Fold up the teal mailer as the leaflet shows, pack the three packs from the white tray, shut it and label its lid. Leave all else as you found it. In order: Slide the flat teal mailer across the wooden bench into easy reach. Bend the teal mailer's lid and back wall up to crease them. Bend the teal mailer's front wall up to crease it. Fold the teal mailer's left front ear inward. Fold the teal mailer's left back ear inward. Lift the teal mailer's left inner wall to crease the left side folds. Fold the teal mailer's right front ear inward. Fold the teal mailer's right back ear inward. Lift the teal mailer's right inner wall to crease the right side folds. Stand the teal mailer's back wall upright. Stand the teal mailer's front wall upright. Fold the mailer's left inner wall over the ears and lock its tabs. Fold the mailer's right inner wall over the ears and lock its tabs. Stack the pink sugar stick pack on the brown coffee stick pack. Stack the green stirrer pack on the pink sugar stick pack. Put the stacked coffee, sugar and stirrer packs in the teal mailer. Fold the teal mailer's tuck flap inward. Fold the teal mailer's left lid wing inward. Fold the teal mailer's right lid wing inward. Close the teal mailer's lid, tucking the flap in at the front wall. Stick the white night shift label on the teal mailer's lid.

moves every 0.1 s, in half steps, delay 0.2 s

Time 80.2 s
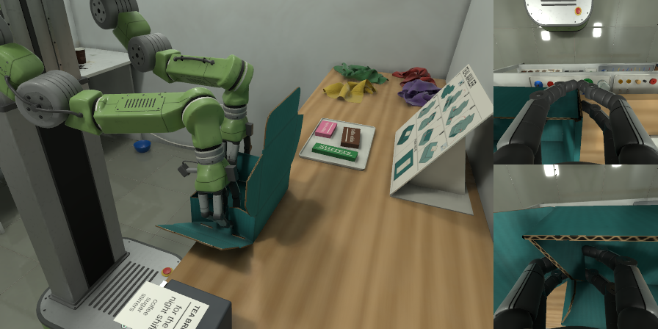C531 R489623400518597485542506591000t518501642i518516642m482506640r482490641e402559418 L494619454500600500542500591000t519508646i518496646m482474648r482512646e432554500

hold
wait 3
R497518501 L501498498
R499520502 L502494501
R497522501 L503494504
R497524501 L503492504
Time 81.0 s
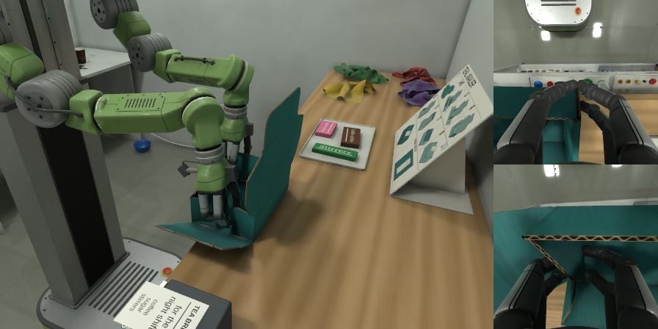C531 R489623400518597485542506591000t518501642i518516642m482506640r482490641e402559418 L494619454500600500542500591000t519508646i518496647m482475649r482510646e433554500

R497526501 L505494504
L505494504
L504496506
Rt501508496 L506496507m500505499r500493496
Ri500497501 L506498507m500506499r500494497
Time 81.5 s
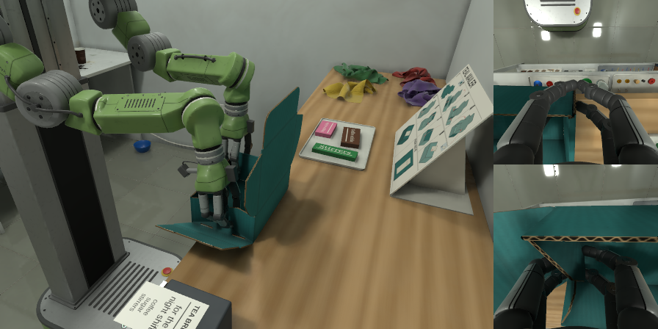C531 R489623400519597485542506591000t518501641i518516641m482506640r482490641e402559418 L495617455500600500542500591000t519508646i518496647m482473649r482506644e433554500

L506498507r500495497
Lr500495498
Lm500505499r500491495
Rt501506497r500506498 Lr500490494
hold
